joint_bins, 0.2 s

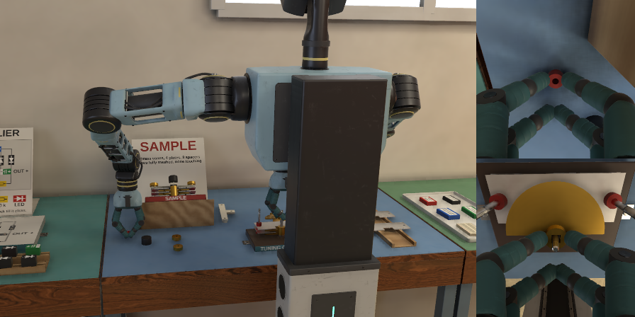R joints 63 19 -100 119 -116 86 13, 244 5 88, -9 0 -100, 0 -100 0, 15, tips 19 -15 130, 19 16 131, -19 5 127, -19 -5 127. L joints 69 79 -108 94 -97 57 -72, 358 452 17, -9 0 -100, 0 -100 0, 10, tips 19 13 131, 19 -13 131, -19 -7 128, -19 5 128. Torso joints 757. Base. Camera -1187 435 666, 95 -19 -26, -19 -98 2

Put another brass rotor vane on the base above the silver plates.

126 128 126 126 125 126 127 0 128 128 128 128 128 128 128 128 128 128 128 128 128 128 128 128 128 128 128 0 128 128 128 128 128 128 128 128 128 128 128 128 128 128 128 128
